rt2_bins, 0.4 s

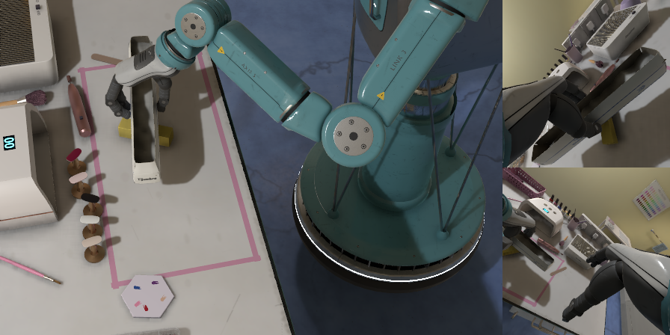R 491 -11 257, 0 0 -100, 100 0 0, 96, tips 15 -12 123, 21 106 124, 4 106 125. L 575 203 80, 1 0 -100, -100 4 -1, 40, tips 16 -17 125, 21 -72 126, 4 -72 126. Camera 552 1171 1112, -11 -62 -78, -99 14 3

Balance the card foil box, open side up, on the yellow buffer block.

0 128 128 128 128 128 128 0 128 128 128 128 128 128 128 128 128 128 128 109 127 130 130 187 128 128 128 128 128 128 128 128 128
